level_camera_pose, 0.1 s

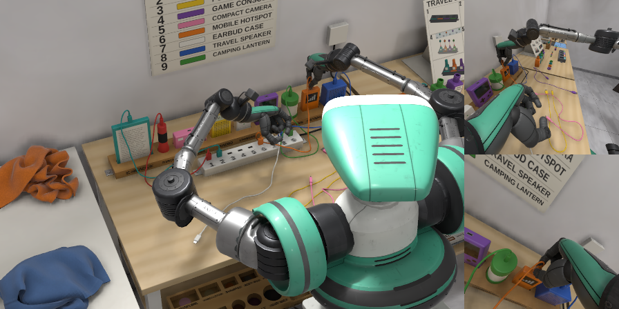R 257 1194 1656, -13 98 13, -34 -17 92, 0, tips 18 38 124, 17 55 126, 6 45 63, -10 43 56, -22 41 51. L 152 1154 1333, 57 71 -41, -59 1 -81, 10, tips 17 -29 106, 17 -65 108, 7 -43 74, -10 -40 66, -22 -39 60. Base. Camera 1324, 0 67 74, 100 -1 0
R564799664487598513466483592000t500500500i500500500m500500500r500500500l500500500 L538789583557571459441501419010t500500500i500500500m500500500r500500500l500500500 B500500500

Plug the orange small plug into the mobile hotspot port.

R564800664488598513466484592000t501521491i504476489m500500501l500500501 Lt500501500
